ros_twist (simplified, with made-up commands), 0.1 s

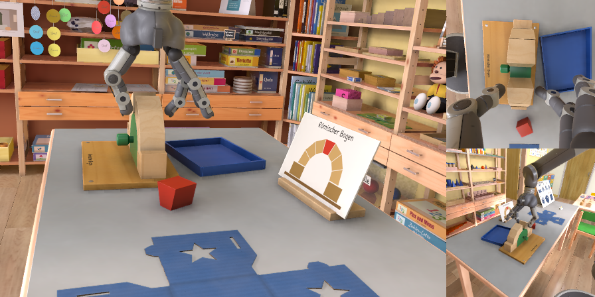R 561 127 870, -3 14 -99, 98 18 -1, 58, tips 0 -42 176, 30 105 172, 0 39 178, -30 106 171. Base. Camera 596 -748 1041, 12 95 -28, 99 -11 7

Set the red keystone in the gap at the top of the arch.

twist: {linear: {x: 0.026, y: -0.081, z: 0.101}, angular: {x: -0.06, y: 0.07, z: 0.26}}
gripper: {position: 0.074}
thumb: {thumb_x: 0.000, thumb_y: 0.000, thumb_z: 0.000}
index: {index_x: 0.000, index_y: 0.000, index_z: 0.000}
middle: {middle_x: 0.000, middle_y: -0.015, middle_z: 0.001}
ring: {ring_x: 0.000, ring_y: 0.019, ring_z: -0.018}
cmd_vel: {linear: {x: 0.000, y: 0.000}, angular: {z: 0.00}}
